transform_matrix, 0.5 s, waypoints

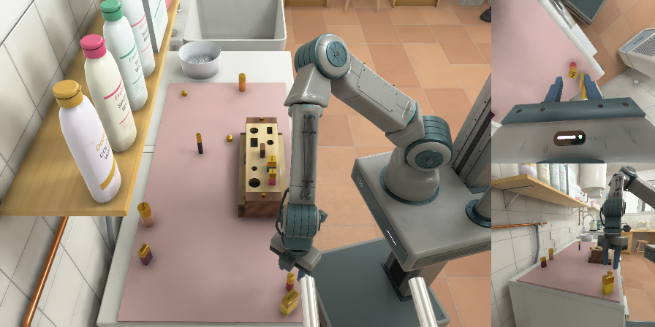R 471 172 111, 0 0 -100, -61 79 0, 41. Base. Camera 692 601 1038, -16 -65 -75, -97 25 -1
matrix: -0.790 -0.613 -0.003 0.471 -0.613 0.790 -0.002 0.172 0.004 0.001 -1.000 0.111; gripper: 0.041
base: 0.000 0.000 0.000

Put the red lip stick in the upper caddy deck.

matrix: -0.791 -0.612 -0.004 0.470 -0.612 0.791 -0.009 0.171 0.008 -0.005 -1.000 0.068
